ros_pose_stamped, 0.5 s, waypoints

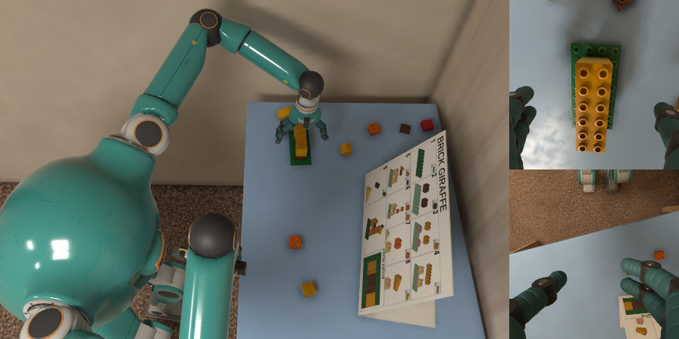R 365 -75 355, 0 0 -100, 0 100 0, 55, tips 0 -37 145, 12 35 146, -12 35 146. L 430 498 60, -3 0 -100, 97 24 -3, 126, tips 0 73 146, 12 -70 148, -12 -70 148. Base. Camera 499 -334 1253, -13 50 -86, 97 22 -2
right_pose: {position: {x: 0.3647, y: -0.0751, z: 0.3546}, orientation: {x: 0.001, y: 1.000, z: 0.001, w: 0.001}}
right_gripper: {position: 0.0554}
right_thumb: {thumb_x: 0.0000, thumb_y: -0.0372, thumb_z: 0.1450}
right_index: {index_x: 0.0115, index_y: 0.0353, index_z: 0.1461}
right_middle: {middle_x: -0.0115, middle_y: 0.0353, middle_z: 0.1461}
left_pose: {position: {x: 0.4298, y: 0.4984, z: 0.0605}, orientation: {x: -0.618, y: -0.786, z: 0.011, w: 0.010}}
left_gripper: {position: 0.1260}
left_thumb: {thumb_x: 0.0000, thumb_y: 0.0728, thumb_z: 0.1462}
left_index: {index_x: 0.0115, index_y: -0.0703, index_z: 0.1475}
left_middle: {middle_x: -0.0115, middle_y: -0.0703, middle_z: 0.1481}
base: {forward: 0.0000, left: 0.0000, turn_left: 0.000}

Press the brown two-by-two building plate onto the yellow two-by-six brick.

right_pose: {position: {x: 0.3649, y: -0.0750, z: 0.3543}, orientation: {x: 0.001, y: 1.000, z: 0.001, w: 0.001}}
right_gripper: {position: 0.0558}
right_thumb: {thumb_x: 0.0000, thumb_y: -0.0377, thumb_z: 0.1452}
right_index: {index_x: 0.0115, index_y: 0.0357, index_z: 0.1462}
right_middle: {middle_x: -0.0115, middle_y: 0.0357, middle_z: 0.1462}
left_pose: {position: {x: 0.4305, y: 0.5006, z: 0.0839}, orientation: {x: -0.618, y: -0.786, z: 0.011, w: 0.010}}
left_gripper: {position: 0.1081}
left_thumb: {thumb_x: 0.0000, thumb_y: 0.0622, thumb_z: 0.1458}
left_index: {index_x: 0.0115, index_y: -0.0611, index_z: 0.1466}
left_middle: {middle_x: -0.0115, middle_y: -0.0615, middle_z: 0.1468}
base: {forward: 0.0000, left: -0.0001, turn_left: 0.000}
